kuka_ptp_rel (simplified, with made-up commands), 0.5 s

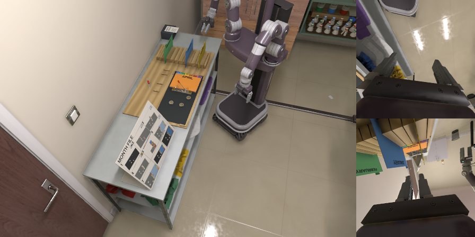R joints 106 15 40 110 -133 -83 13, 174 -381 204, 86 41 -29, -42 91 3, 20. L joints 7 9 39 98 0 33 -7, 402 228 114, 0 0 -100, 0 100 0, 94. Torso joints 685. Base. Camera 1416 864 1482, -34 -47 -81, -75 65 -6

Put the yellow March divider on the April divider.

R: PTP_REL {A1 0.33, A2 12.76, A3 6.76, A4 -8.11, A5 -1.75, A6 10.23, A7 -12.63}
L: PTP_REL {A1 0.04, A2 0.00, A3 0.02, A4 0.01, A5 0.02, A6 -0.03, A7 -0.06}
